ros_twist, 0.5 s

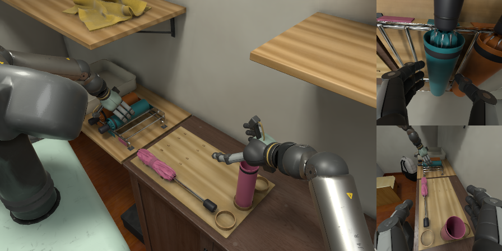R 543 94 305, 2 88 -47, 99 4 12, 109, tips 0 -65 145, 23 63 147, 0 62 147, -23 62 147. L 444 688 89, 44 11 -89, -19 98 3, 62, tips 0 41 144, 23 -37 147, 0 -39 147, -23 -39 147. Base. Camera 94 -343 901, 42 63 -65, 82 -57 -2

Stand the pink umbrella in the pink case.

right_twist: {linear: {x: 0.001, y: 0.005, z: 0.001}, angular: {x: 0.00, y: 0.00, z: 0.01}}
right_gripper: {position: 0.110}
right_thumb: {thumb_x: 0.000, thumb_y: 0.000, thumb_z: 0.000}
right_index: {index_x: 0.000, index_y: 0.000, index_z: 0.000}
right_middle: {middle_x: 0.000, middle_y: 0.000, middle_z: 0.000}
right_ring: {ring_x: 0.000, ring_y: 0.000, ring_z: 0.000}
left_twist: {linear: {x: -0.063, y: -0.083, z: 0.068}, angular: {x: -0.15, y: -0.26, z: 0.34}}
left_gripper: {position: 0.063}
left_thumb: {thumb_x: 0.000, thumb_y: 0.000, thumb_z: 0.000}
left_index: {index_x: 0.000, index_y: 0.000, index_z: 0.000}
left_middle: {middle_x: 0.000, middle_y: 0.000, middle_z: 0.000}
left_ring: {ring_x: 0.000, ring_y: 0.000, ring_z: 0.000}
cmd_vel: {linear: {x: 0.000, y: 0.000}, angular: {z: 0.000}}
